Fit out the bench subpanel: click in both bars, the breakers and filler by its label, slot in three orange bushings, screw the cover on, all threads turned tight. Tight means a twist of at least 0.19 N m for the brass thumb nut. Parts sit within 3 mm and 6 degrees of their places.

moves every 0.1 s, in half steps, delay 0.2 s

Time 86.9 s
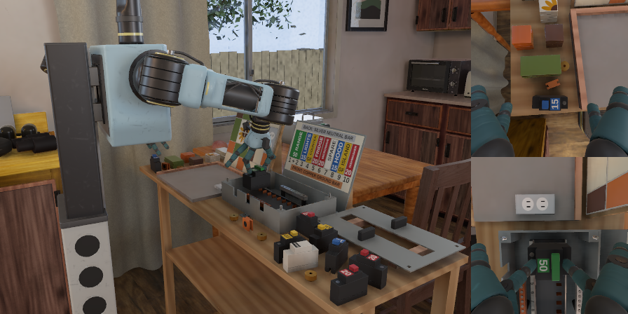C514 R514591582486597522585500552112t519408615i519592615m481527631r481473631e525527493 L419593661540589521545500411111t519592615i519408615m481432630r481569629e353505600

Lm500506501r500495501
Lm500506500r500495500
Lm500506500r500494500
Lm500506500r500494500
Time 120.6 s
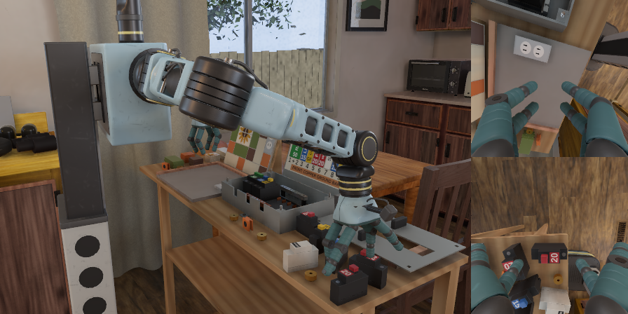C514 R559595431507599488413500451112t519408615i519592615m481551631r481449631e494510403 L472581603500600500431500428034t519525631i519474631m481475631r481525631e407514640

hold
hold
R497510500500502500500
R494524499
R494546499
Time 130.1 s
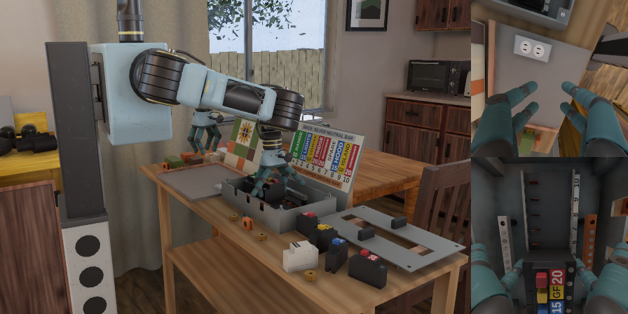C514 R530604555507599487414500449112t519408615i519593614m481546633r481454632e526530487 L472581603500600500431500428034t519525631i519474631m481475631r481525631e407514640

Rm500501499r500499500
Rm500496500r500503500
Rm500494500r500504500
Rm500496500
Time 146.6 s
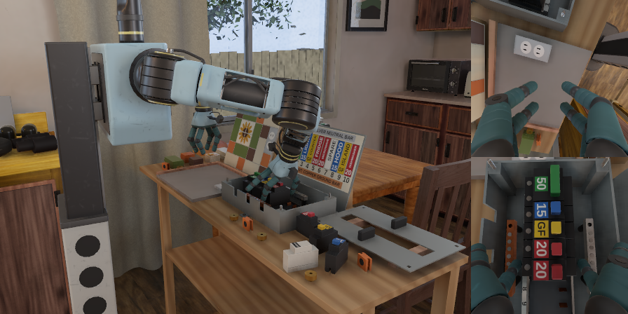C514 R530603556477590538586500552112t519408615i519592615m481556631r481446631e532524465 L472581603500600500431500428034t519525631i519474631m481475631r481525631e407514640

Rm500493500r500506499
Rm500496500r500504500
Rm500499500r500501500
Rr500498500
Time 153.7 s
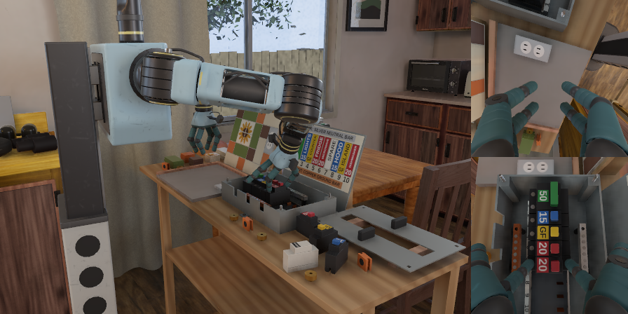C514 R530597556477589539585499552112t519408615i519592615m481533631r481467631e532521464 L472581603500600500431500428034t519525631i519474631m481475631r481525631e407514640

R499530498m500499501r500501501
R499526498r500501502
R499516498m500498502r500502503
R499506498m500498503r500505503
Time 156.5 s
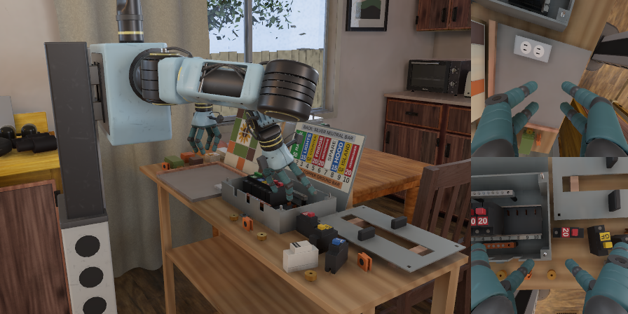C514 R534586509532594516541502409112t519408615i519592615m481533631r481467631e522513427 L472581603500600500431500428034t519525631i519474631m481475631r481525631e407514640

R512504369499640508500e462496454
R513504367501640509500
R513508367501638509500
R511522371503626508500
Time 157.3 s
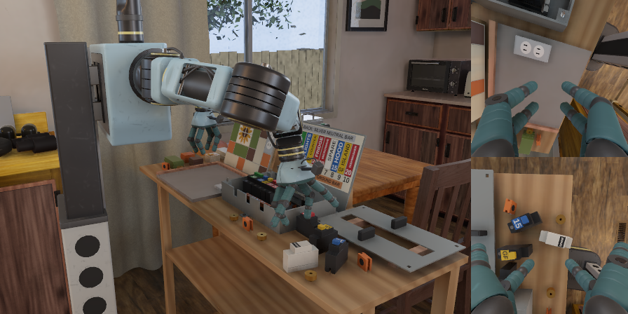C514 R537590468513597478413501450112t519408615i519592615m481533631r481467631e507513411 L472581603500600500431500428034t519525631i519474631m481475631r481525631e407514640

hold
R498504497500502500500
hold
hold
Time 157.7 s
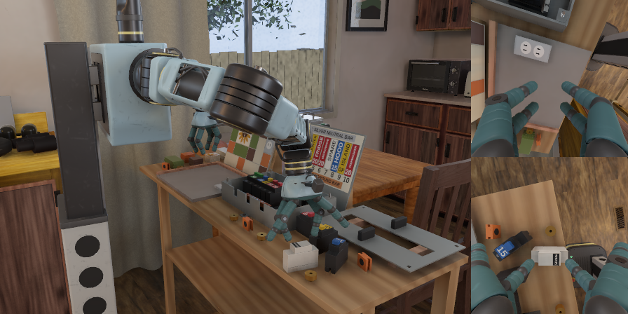C514 R538595461509597476406500466112t519408615i519592615m481533631r481467631e504514409 L472581603500600500431500428034t519525631i519474631m481475631r481525631e407514640

hold
hold
R498500501
hold
R498500501
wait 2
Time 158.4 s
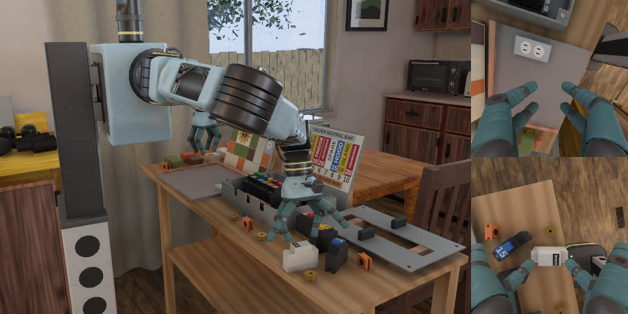C514 R538595461509597476406500467112t519408615i519592615m481533631r481467631e504514409 L472581603500600500431500428034t519525631i519474631m481475631r481525631e407514640

R498508501
R497518502
R496526501
R497528500
R499524498
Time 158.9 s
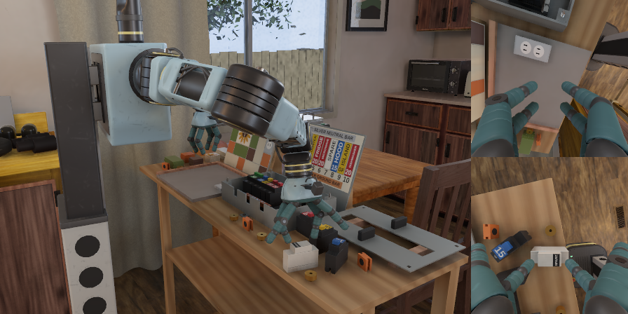C514 R538597461508597476406500467112t519408615i519592615m481533631r481467631e505514410 L472581603500600500431500428034t519525631i519474631m481475631r481525631e407514640

R497518500
R497510500
hold
hold
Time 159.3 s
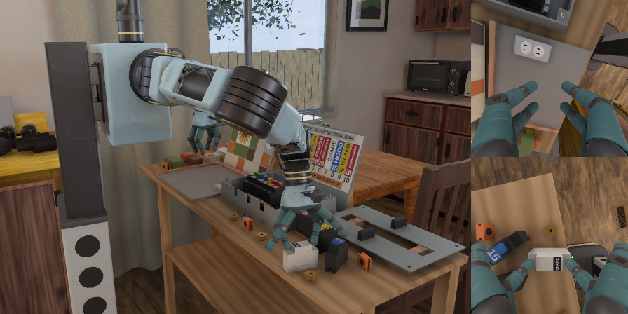C514 R538601461508597476406500467112t519408615i519592615m481533631r481467631e506515411 L472581603500600500431500428034t519525631i519474631m481475631r481525631e407514640

hold
Rm500492500r500509500
Rm500491502r500511501
Rm500482496r500518496
Rm500482495r500518495
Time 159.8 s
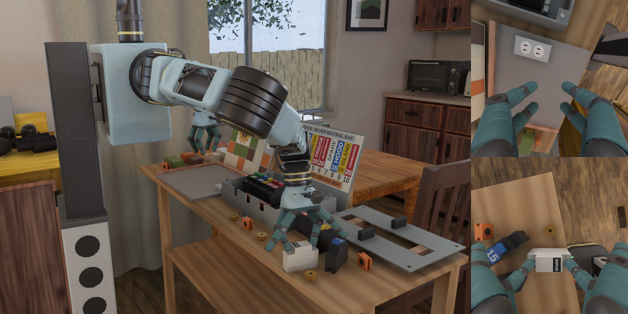C514 R538601461509597476406500467112t519408615i519592615m481530631r481471631e506515411 L472581603500600500431500428034t519525631i519474631m481475631r481525631e407514640

Rm500482495r500518495
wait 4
R500480500
R498456501
R499418506
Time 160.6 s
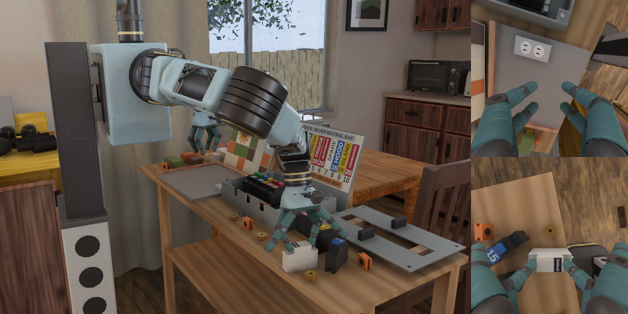C514 R538601461509597476406500467112t519408615i519592615m481528632r481473632e506515411 L472581603500600500431500428034t519525631i519474631m481475631r481525631e407514640

R497390520500498500500
R497382551500494500500
R497394586498492501500
R499428619498490501500e590484578
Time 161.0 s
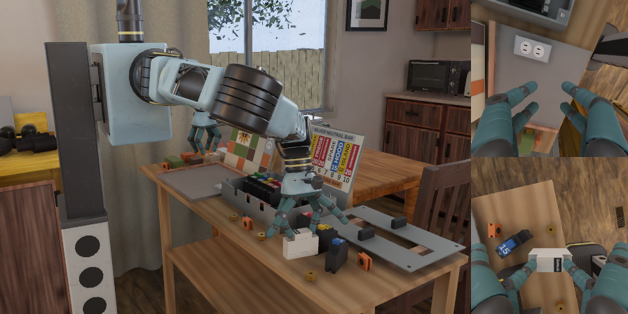C514 R538589463509597476406500466112t519408615i519592615m481528632r481473632e504513409 L472581603500600500431500428034t519525631i519474631m481475631r481525631e407514640

R498460642498488501500
R497484654500488500500
R497496657500488500500
R494502659502488499500
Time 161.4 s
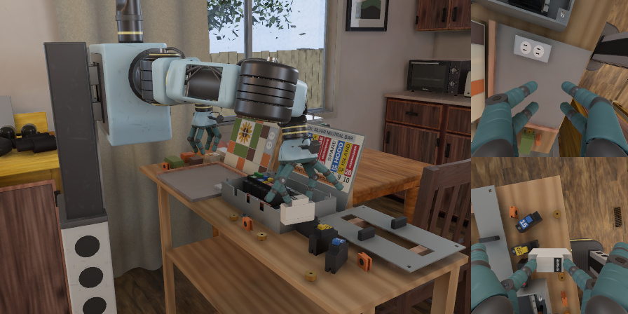C514 R538578481510597476408500461112t519408615i519592615m481528632r481473632e519511423 L472581603500600500431500428034t519525631i519474631m481475631r481525631e407514641

R494504659502488499500
R495504661502488499500e548504657
R495506661503488500500
R496512660503488500500
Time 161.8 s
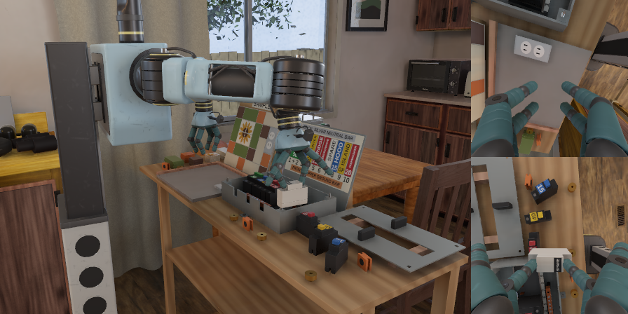C514 R538578503511596476410499456112t519408615i519592615m481528632r481473632e529511441 L472581603500600500431500428034t519525631i519474631m481475631r481525631e407514640

R496522656503490500500
R495546631503492498500
R496566604503494498500
R497568564
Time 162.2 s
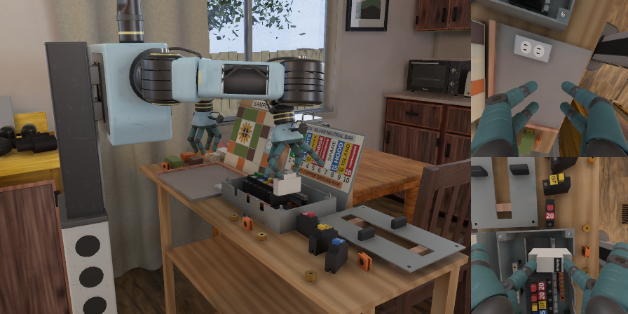C514 R538580532512596476413499450112t519408615i519592615m481528632r481473632e533514472 L472581603500600500431500428034t519525631i519474631m481475631r481525631e407514640

R499556533
R498536511
hold
hold
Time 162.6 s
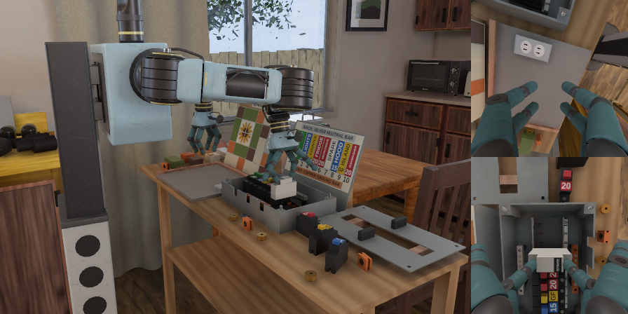C514 R538590543513596477414499448112t519408615i519592615m481528632r481473632e531519481 L472581603500600500431500428034t519525631i519474631m481475631r481525631e407514640

hold
hold
hold
hold
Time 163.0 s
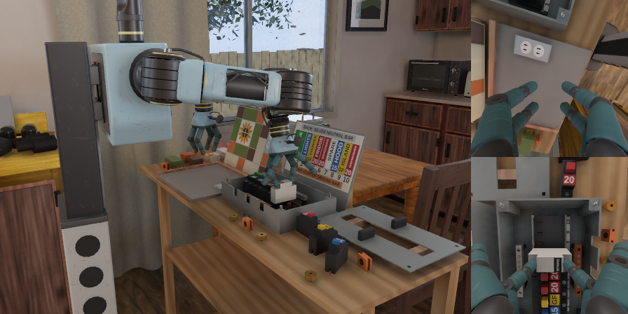C514 R538591543514597478415500448112t519408615i519592615m481528632r481473632e531519481 L472581603500600500431500428034t519525631i519474631m481475631r481525631e406514640

hold
R501500494
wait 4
R501502504496500508500
R501506512492498516500
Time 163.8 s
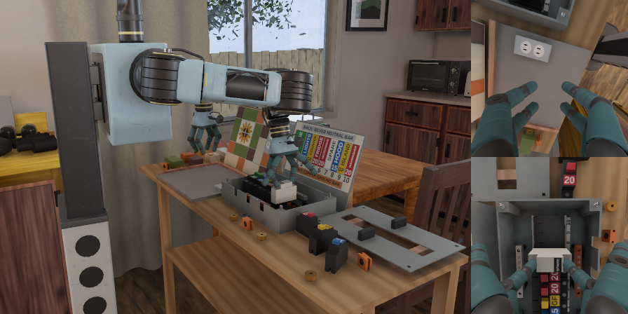C514 R538592543514597478415500448112t519408615i519592615m481528632r481473632e531519480 L472581603500600500431500428034t519525631i519474631m481475631r481525631e407514640

R501514512492498516500
R500518507
R498520501
R500518497500500500500
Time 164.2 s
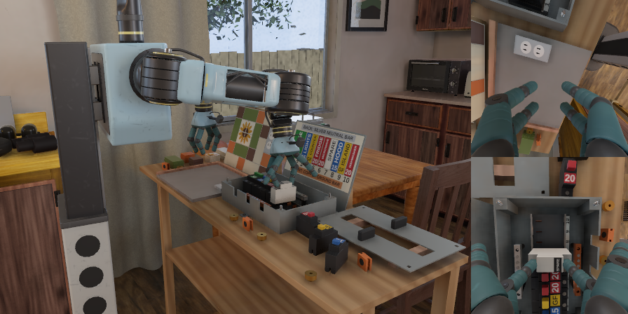C514 R538593544507596474415492448112t519408615i519592615m481528632r481473632e529521484 L472581603500600500431500428034t519525631i519474631m481475631r481525631e407514640

R504512499
R507506503500500497500
R501506502506500491500
R492508496510500486500
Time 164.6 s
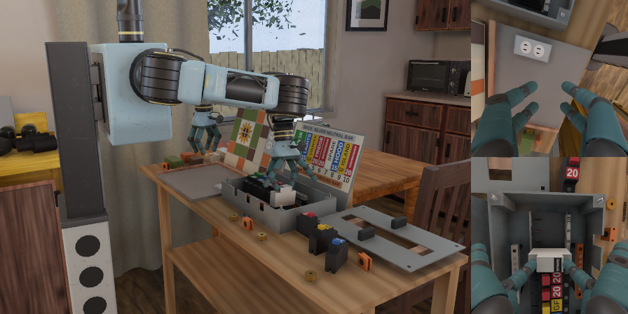C514 R538596544507596474415491448112t519408615i519592615m481528632r481473632e529522485 L472581603500600500431500428034t519525631i519474631m481475631r481525631e407514640

R490514493
R491520491506500491500
R495524493
R497528495
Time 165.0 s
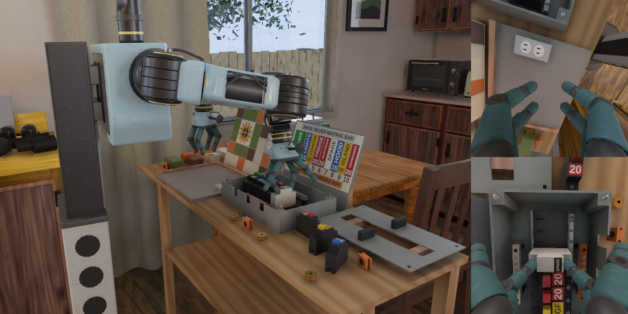C514 R538597544512597477415498447112t519408615i519592615m481528632r481474632e529522484 L472581603500600500431500428034t519525631i519474631m481475631r481525631e407514640

R498528497
R498526497
R498518497
R498508497
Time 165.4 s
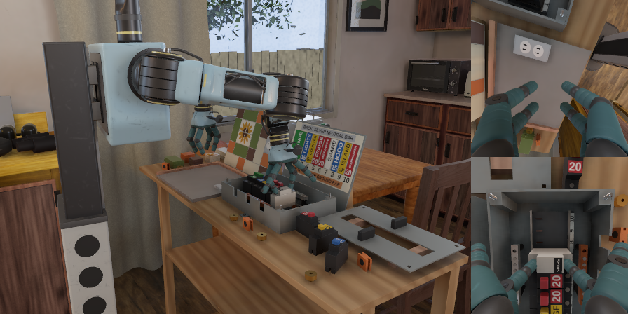C514 R537598544514597479415500447112t519408615i519592615m481528631r481474631e530523483 L472581603500600500431500428034t519525631i519474631m481475631r481525631e407514640

R499500498
R499496498
R498494497
hold
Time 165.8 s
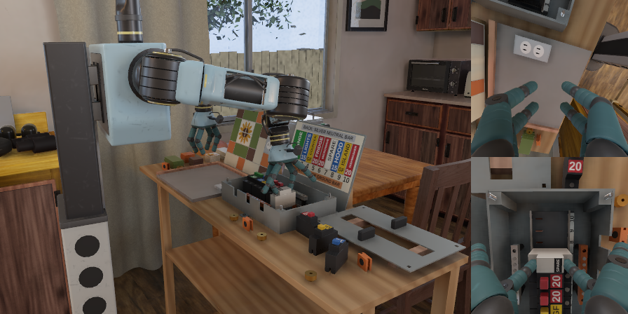C514 R538598544513597479415500447112t519408615i519592615m481528631r481474631e530523482 L472581603500600500431500428034t519525631i519474631m481475631r481525631e407514640

hold
hold
hold
hold
Rm500510500r500489500
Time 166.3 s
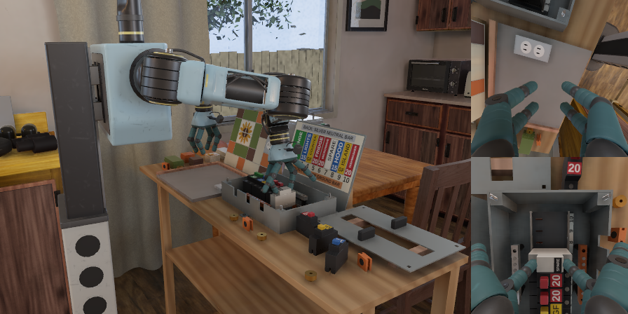C514 R537597544514597478415500448112t519408615i519592615m481528632r481473632e530522483 L472581603500600500431500428034t519525631i519474631m481475631r481525631e406514640

Rm500515499r500485499
Rm500515499r500485499
R499500498m500507499r500492499
Rm500498500r500501500
Rm500494500r500505500
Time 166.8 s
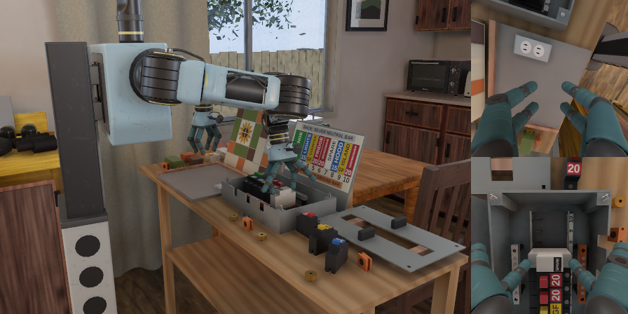C514 R537597544514597478415500448112t519408615i519592615m481540631r481461631e530522483 L472581603500600500431500428034t519525631i519474631m481475631r481525631e406514640

hold
Rm500496500r500504500
hold
hold
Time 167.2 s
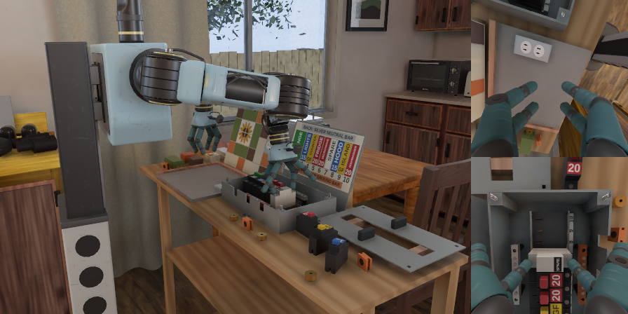C514 R537597544514597478415500448112t519408615i519592615m481536631r481464631e530522483 L472581603500600500431500428034t519525631i519474631m481475631r481525631e407514640

Rm500515500r500485500
hold
Rm500514500r500486500
Rm500508500r500492500
Rm500504500
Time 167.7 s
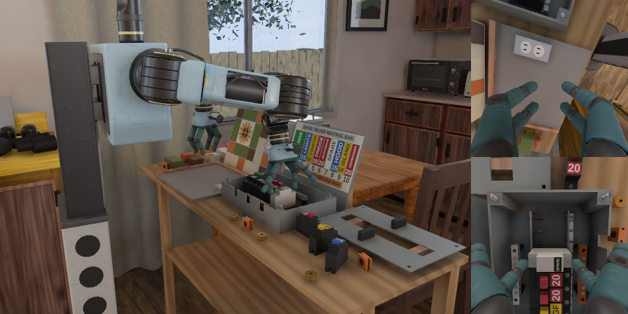C514 R537597544514597478415500448112t519408615i519592615m481547631r481453631e530522483 L472581603500600500431500428034t519525631i519474631m481475631r481525631e407514640

hold
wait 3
R503484483500498500500
R509472464497496500500
R519466427496490498500
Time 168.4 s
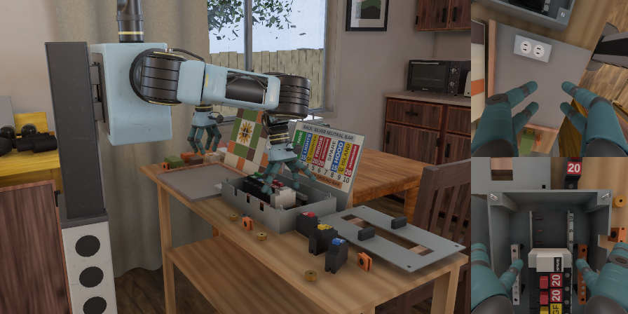C514 R537597544514597478415500447112t519408615i519592615m481551631r481449631e530522482 L472581603500600500431500428034t519525631i519474631m481475631r481525631e407514640

R531470392495484496500
R537478363491480494500
R543488347490478493500
R544492341490478493500e495470369
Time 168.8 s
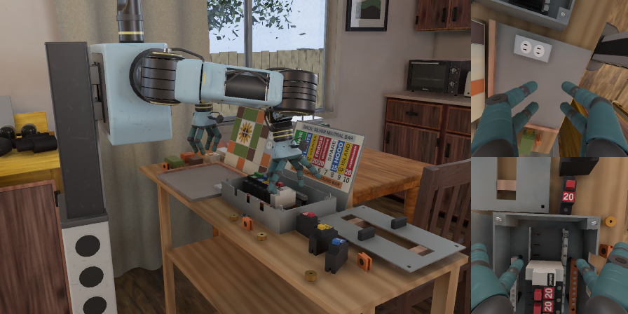C514 R542592530517596477419500441112t519408615i519592615m481551631r481449631e533518469 L472581603500600500431500428034t519525631i519474631m481475631r481525631e407514640

R542494339490476493500
R542494339490476493500
R542494339489476491500
R544496338490476490500
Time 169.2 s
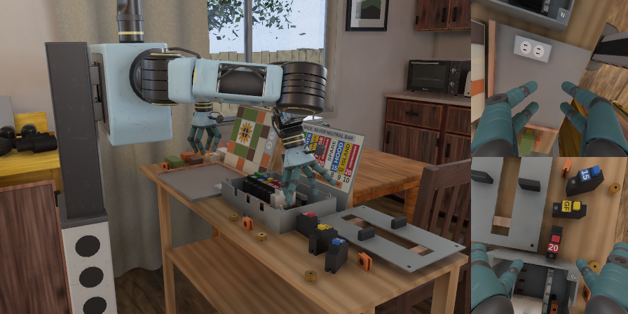C514 R549591505525594475427500431112t519408615i519592615m481551631r481449631e531513447 L472581603500600500431500428034t519525631i519474631m481475631r481525631e406514640

R542496339490476490500
R541502345491478491500
R536506358491480491500
R528514391493486493500
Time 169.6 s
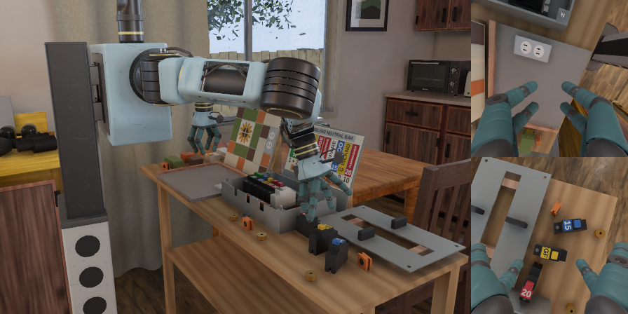C514 R556590482532591474436501423112t519408615i519592615m481551631r481449631e524512430 L472581603500600500431500428034t519525631i519474631m481475631r481525631e406514640

R516518427
R509516461498496497500
hold
hold
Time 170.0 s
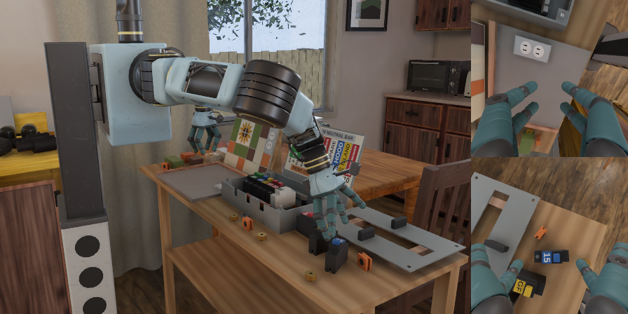C514 R560593465537589474442500418112t519408615i519592615m481551631r481449631e513512416 L472581603500600500431500428034t519525631i519474631m481475631r481525631e407514640

hold
hold
hold
hold
hold
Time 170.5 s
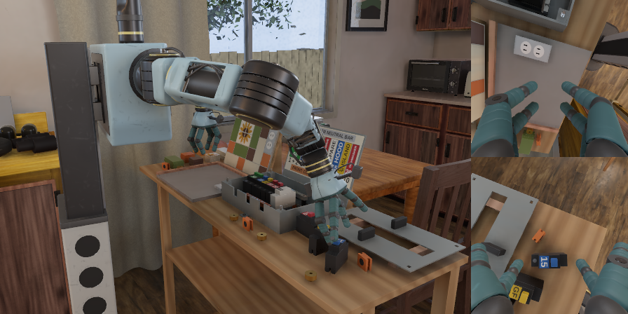C514 R561594464537589474443500418112t519408615i519592615m481551631r481449631e511513415 L472581603500600500431500428034t519525631i519474631m481475631r481525631e407514640

R497500502
hold
hold
R497498500
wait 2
R499512498
R499528498e514498512
R497550500498500501500e518506519
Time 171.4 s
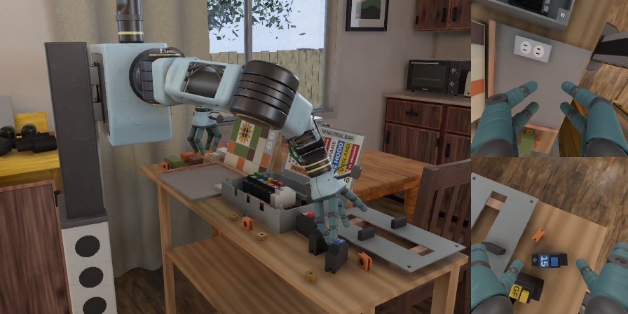C514 R561594465537589474443500418112t519408615i519592615m481551631r481449631e512513415 L472581603500600500431500428034t519525631i519474631m481475631r481525631e407514640

R500564500e525512529
R497566500
R497556500
R497534500
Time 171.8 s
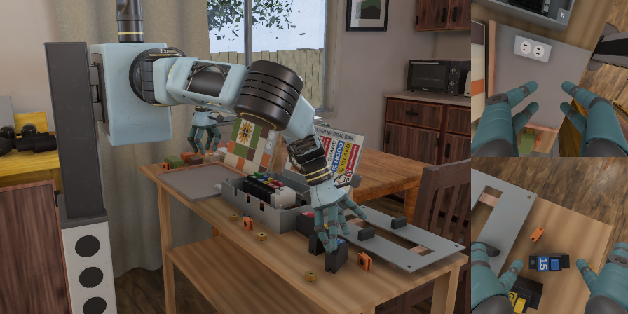C514 R561601464537589473443499418112t519408615i519592615m481551631r481449631e515514419 L472581603500600500431500428034t519525631i519474631m481475631r481525631e407514640

R497516500
hold
hold
hold
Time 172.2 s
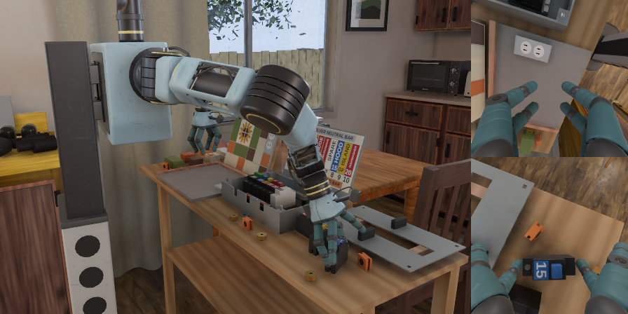C514 R561607464537589473443499418112t519408615i519592615m481551631r481449631e516516420 L472581603500600500431500428034t519525631i519474631m481475631r481525631e407514640

Rm500492500r500508500
Rm500480501r500520501
Rm500483502r500517502
Rm500481499r500501499
Rm500481499r500517499
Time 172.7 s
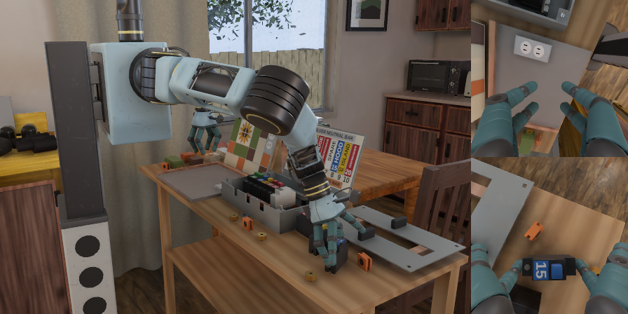C514 R561607464537589473443499418112t519408615i519592615m481544632r481455632e516516420 L472581603500600500431500428034t519525631i519474631m481475631r481525631e407514640

Rr500521499
Rm500487500r500525500
hold
Rm500484499r500521499
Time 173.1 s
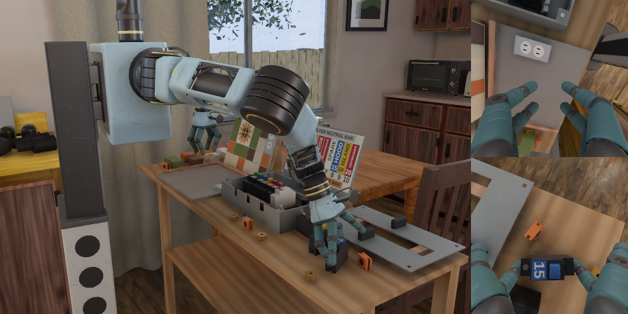C514 R561607464537589473443499418112t519408615i519592615m481541632r481453632e516516420 L472581603500600500431500428034t519525631i519474631m481475631r481525631e407514640

Rm500482499r500519499
Rm500481499
hold
hold
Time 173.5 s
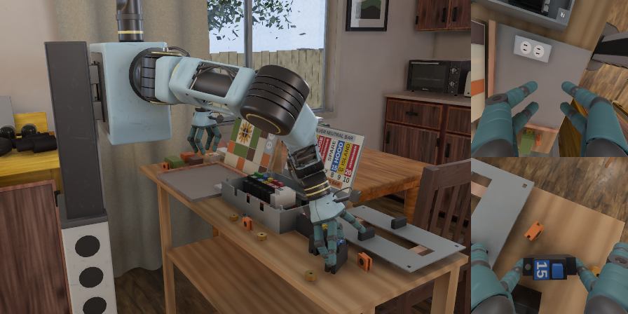C514 R560607464537589473443499418112t519408615i519592615m481544633r481456632e516516420 L472581603500600500431500428034t519525631i519474631m481475631r481525631e407514640

R500476500
R498448501500498500500
R497404502502486499500
R493372510502468499500
R486364535500434500500
R475378565500398500500
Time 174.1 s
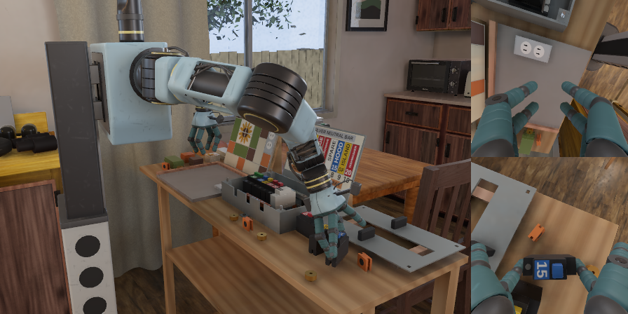C514 R561601465537589474444499417112t519408615i519592615m481544633r481456632e514514417 L472581603500600500431500428034t519525631i519474631m481475631r481525631e407514640

R465416599499372498500
R461454624499360498500
R457484639502356499500
R456502645502354499500e533492526 Le501500502
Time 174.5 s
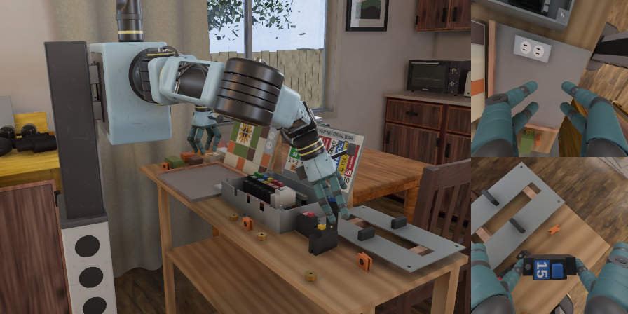C514 R558582473544589494487500401112t519408615i519592615m481544633r481456632e505511409 L472581603500600500431500428034t519525631i519474631m481475631r481525631e407514640

R455510647503354500500
R455512647503352500500
R457512649503354500500
R458512651504354499500
